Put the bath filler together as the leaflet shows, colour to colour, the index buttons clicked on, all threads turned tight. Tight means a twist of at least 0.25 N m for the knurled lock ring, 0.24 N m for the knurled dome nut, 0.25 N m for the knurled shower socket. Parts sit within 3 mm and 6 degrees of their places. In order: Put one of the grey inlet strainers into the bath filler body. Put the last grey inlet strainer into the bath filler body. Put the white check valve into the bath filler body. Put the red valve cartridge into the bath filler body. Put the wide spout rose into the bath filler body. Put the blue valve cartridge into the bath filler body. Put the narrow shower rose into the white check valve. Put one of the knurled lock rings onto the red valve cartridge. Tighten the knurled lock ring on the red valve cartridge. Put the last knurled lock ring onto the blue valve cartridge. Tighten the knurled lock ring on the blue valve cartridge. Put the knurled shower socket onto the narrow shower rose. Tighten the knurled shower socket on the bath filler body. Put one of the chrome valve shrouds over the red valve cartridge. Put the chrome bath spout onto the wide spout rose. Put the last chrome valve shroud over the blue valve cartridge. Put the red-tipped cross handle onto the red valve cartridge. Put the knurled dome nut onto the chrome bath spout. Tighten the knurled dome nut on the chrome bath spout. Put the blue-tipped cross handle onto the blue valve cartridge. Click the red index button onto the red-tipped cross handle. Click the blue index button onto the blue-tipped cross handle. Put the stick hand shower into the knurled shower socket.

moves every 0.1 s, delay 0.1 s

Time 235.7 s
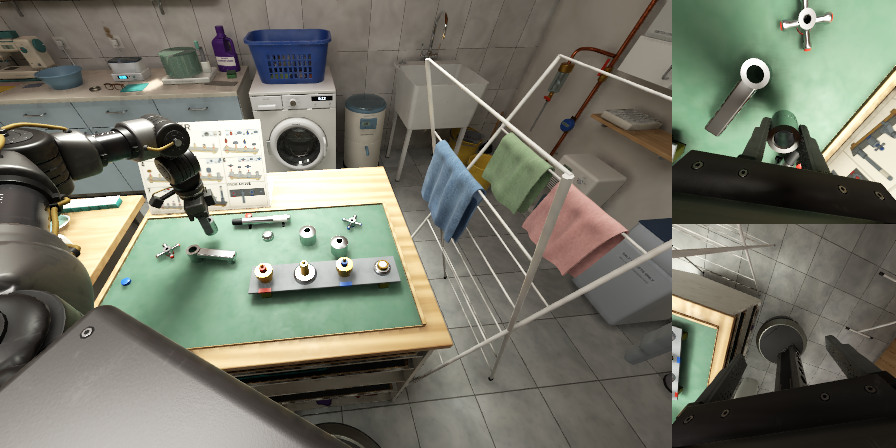C546 R598584263500600500564500423110e624482214 L407643385500600500461500592037e381555334

L552487486499493499500e517487513
L552487486499493500500e523486516
L552488486500493500500e524486516
L553488487500493499500e530482517
L552489487499493499500e532487517
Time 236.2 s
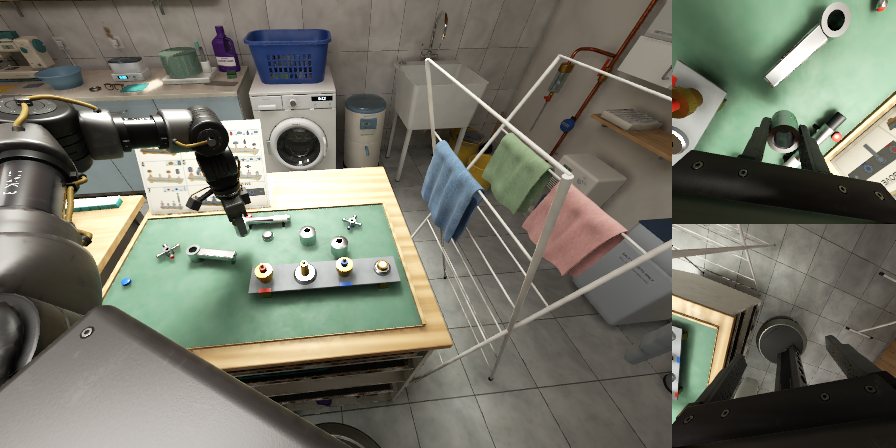C546 R598584263500600499564500423110e624483214 L435637377500600501450499586037e391547341

L552488487500493500500e532489516
L553489486500493500500e537488516
L553489486500493500500e541485515
L553489486499493500500e543487514
L553490486500493499500e543490511
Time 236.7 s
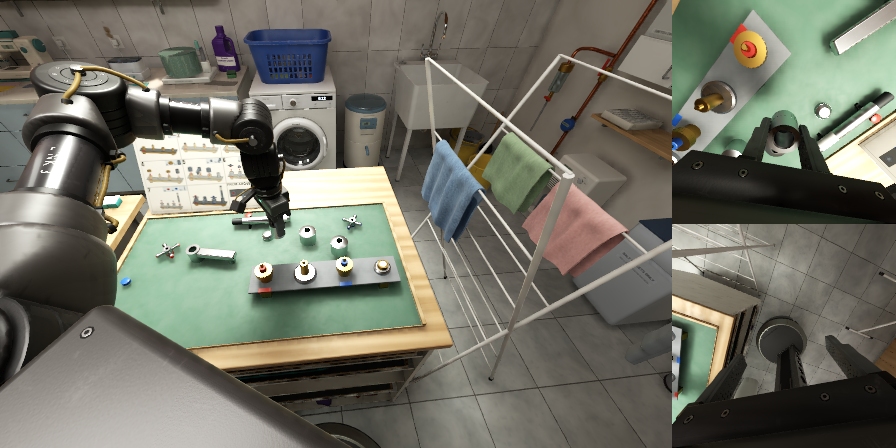C546 R598584263500600499564500423110e624482214 L463631370500600500439499579037e410539349

L552491487500493499500
L552490487500493500500e547490507
L552490486500493500500e550486504
L553493486500493499500e549490502
L552495487500493499500e548497500
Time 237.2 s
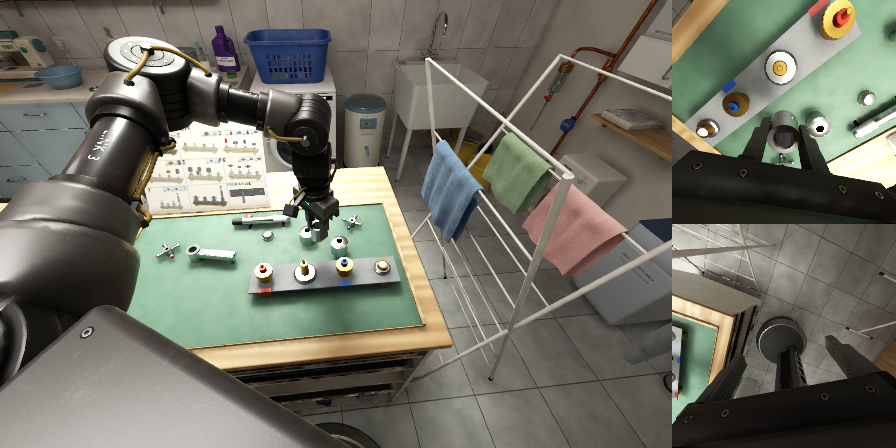C546 R598584263500600499564500423110e624482214 L491626362500600500429500571037e435533354

L551499487500494500500e549500498
L547504488500494500500
L542511489500494499500
L539518489500495499500
L535522491500497500500
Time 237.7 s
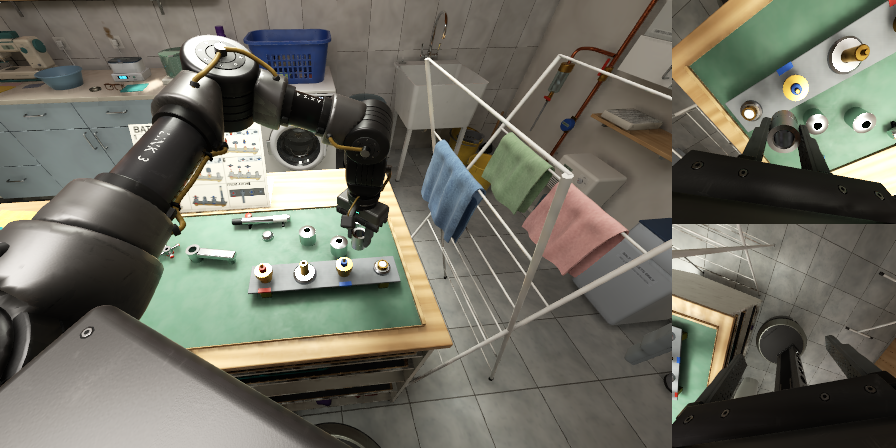C546 R598584263500600499564500423110e623482214 L516627356500600500421500562037e460535353

L531522492500498500500
L523517494
L516512496
L507505498
hold
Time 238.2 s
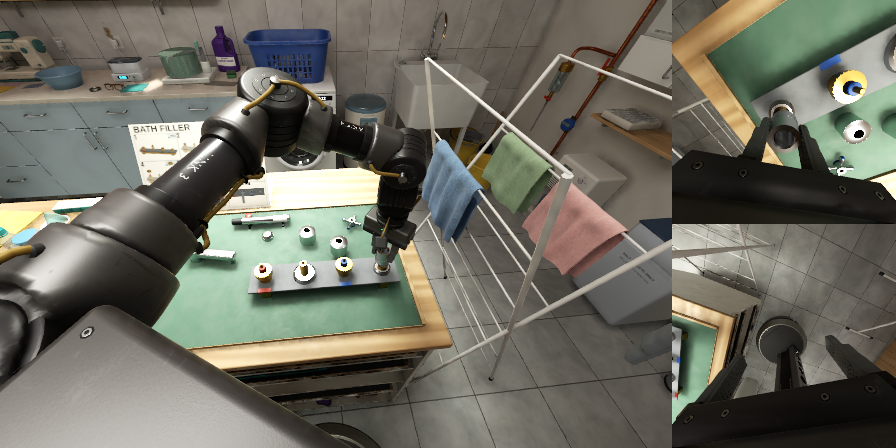C546 R598584263500600499564500423110e623482214 L531637352500600500419500559037e475543350

hold
hold
L500500500500499500500
hold
hold
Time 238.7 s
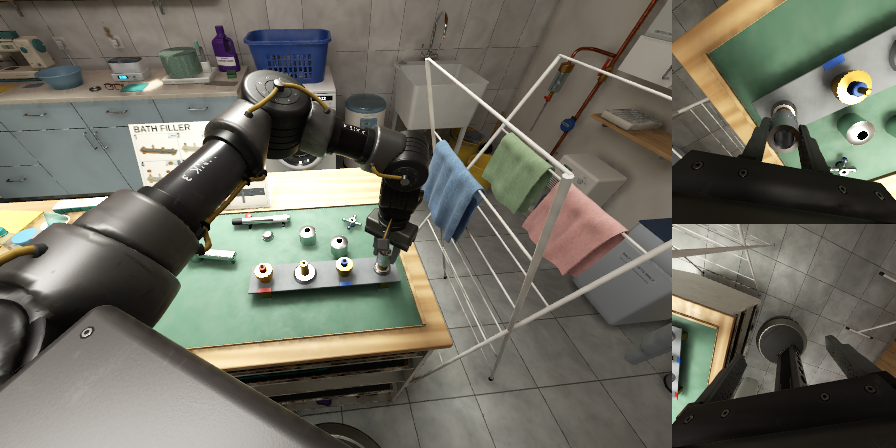C546 R598584263500600499564500423110e624482214 L531637352500600500419500558037e475544350

L500499500
hold
L500501500
L499504499
L499505499
L500504500
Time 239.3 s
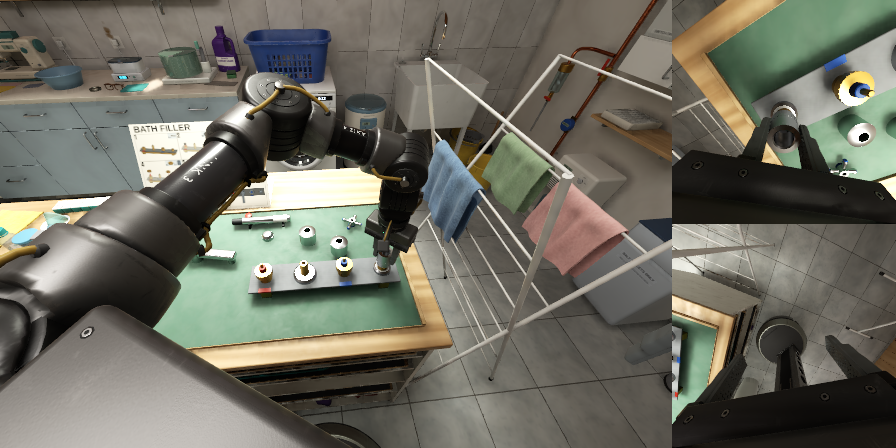C546 R598584263500600499564500423110e624482214 L531639352500600500419500558037e475544350

L500503500e502498499
L500503500
L500502500
L500503499
L500504500
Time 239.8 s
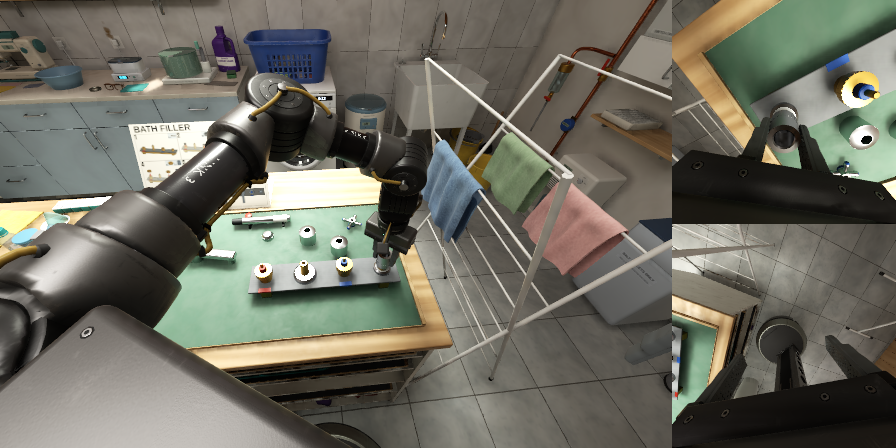C546 R598584263500600499564500423110e624482214 L531640352500600500419500558037e476545350

L500504500
hold
L500500500500500500500
hold
hold
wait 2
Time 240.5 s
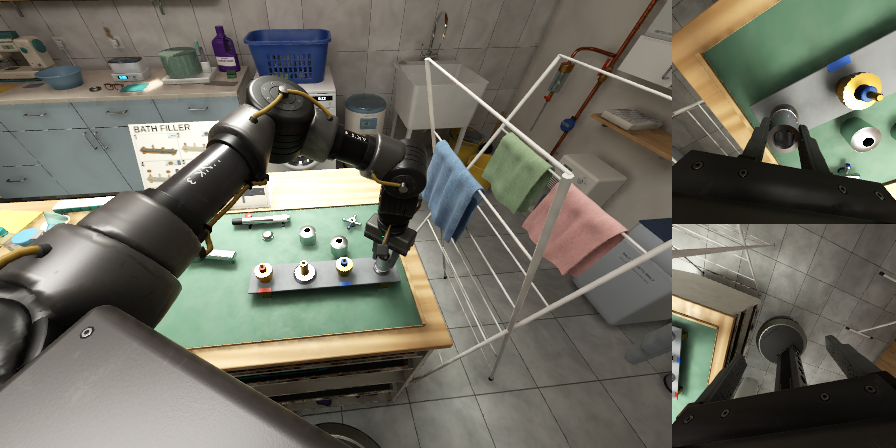C546 R598584263500600499564500423110e624482214 L531641351500600500419500558037e476545350

hold
L500500500500522500500
L500500500500545500500
L500500500500555500500e505488497
L500500500500555500500
L500500500500555500500e507485495
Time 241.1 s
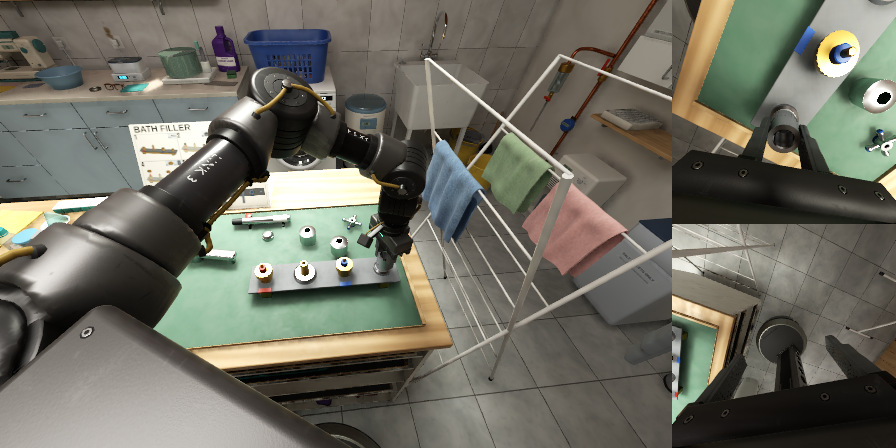C546 R598584263500600499564500423110e624483214 L531642351500600500468500595037e478543349

L500500500499555500500
L500500500499555500500
L500500500499554500500e503495498
L500500499499555500500e498501501
L500500499499555500500
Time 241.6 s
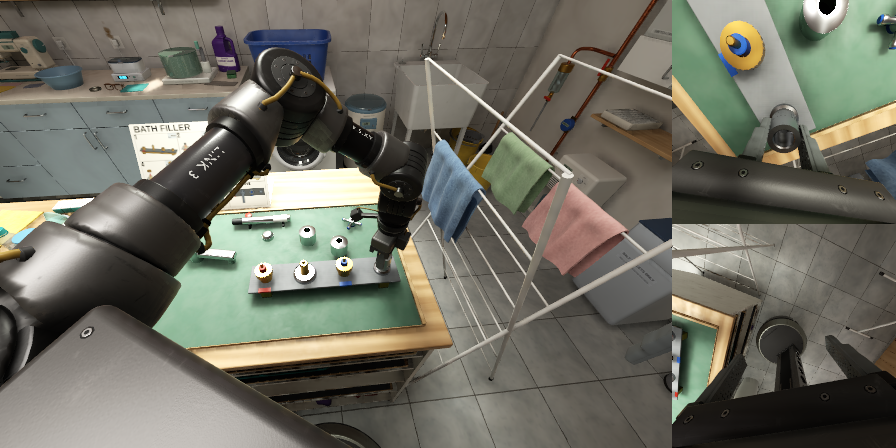C546 R598584263500600500564500423110e624482214 L531641352500600500562500578037e480537347

L500500499499556500500e501502500
L500500499499555500500
L499500499499554500500e500500500
L499500499499555500500e499502501
L499500499499555500500e500500500
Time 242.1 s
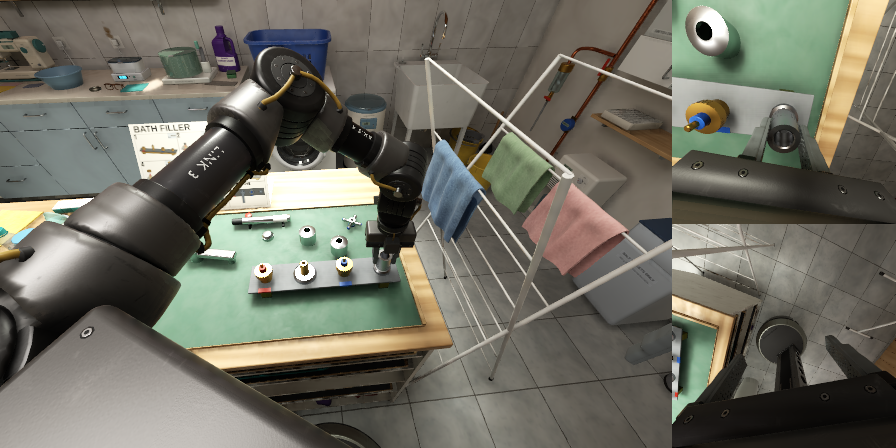C546 R598584263500600499564500423110e623482214 L531641351500600500599500488037e480536347

L499500499499555500500e501502500
L499500500499556500500e501503500
L499500500499555500500e501502500
L499500500500555500500e499503501
L499500500500556500500
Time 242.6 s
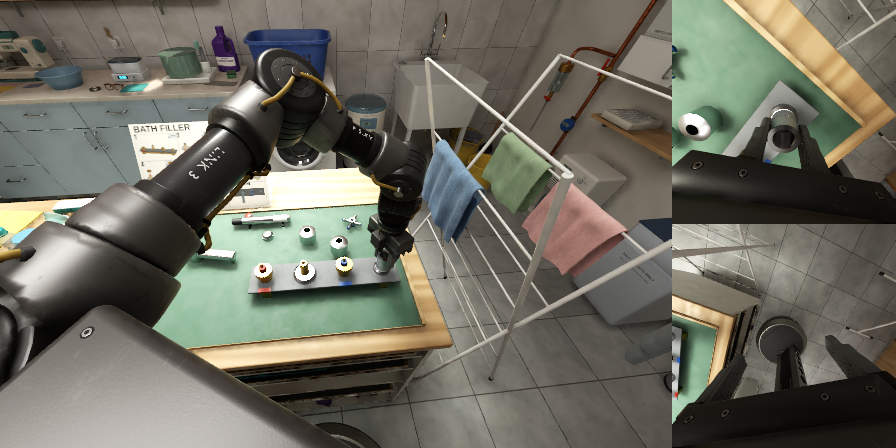C546 R598584263500600500564500423110e623482214 L531642352500600500543500410037e480537347

L499500500499555500500e500501500
L499500500499555500500e498501501
L499500500499556500500e499502501
L499500500499555500500
L499500500499555500500e500500500
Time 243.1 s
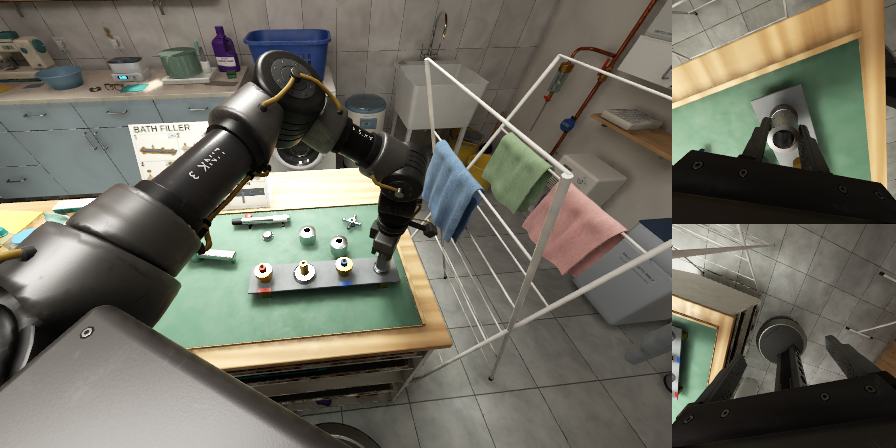C546 R598584263500600500564500423110e623482214 L531642351499600500446500416037e480537347

L499500500499555500500
L500500500499555500500
L500500500499551500500
L500500500499533500500
hold
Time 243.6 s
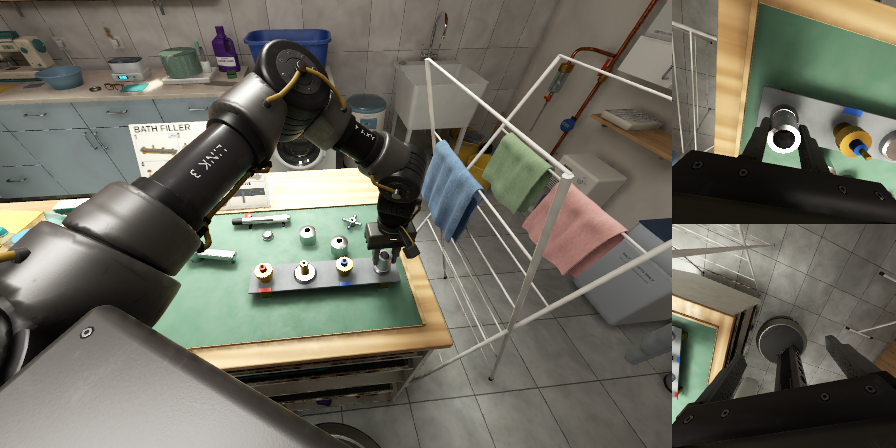C546 R598584263500600500564500423110e624482214 L531642351500600500400500495037e482534346

hold
hold
L499500500500500500510
hold
hold
L500500500
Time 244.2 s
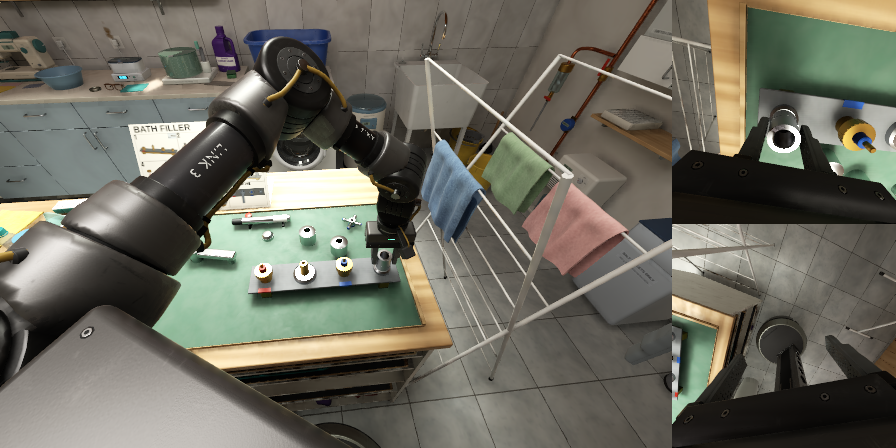C546 R598584263500600499564500423110e623482214 L531642351500600500400500500047e482533345

L500500500500488500500
L500500500500467500500
L500500500500451501500
L500500500500445501500
L499501500500444500500
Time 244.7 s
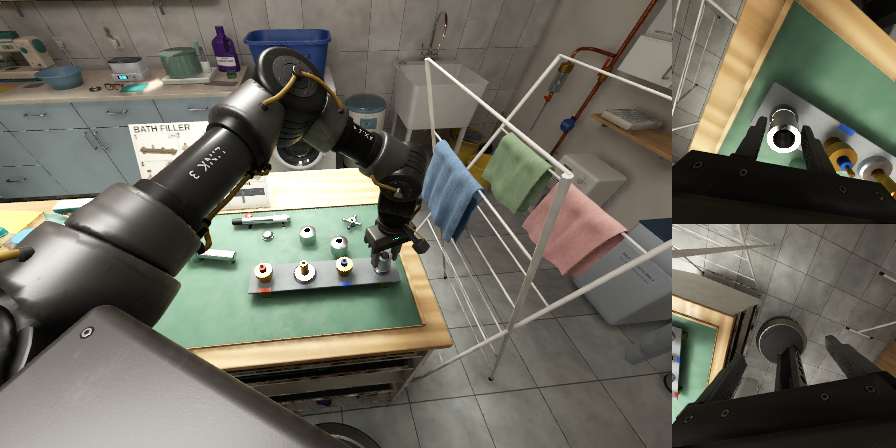C546 R598584263500600499564500423110e624482214 L531642351499600499413499450047e481536347

L499500500501445500500
L500500500501446500500
L500500500500445500500e495509503
L500500500500444500500
L500500500500445501500
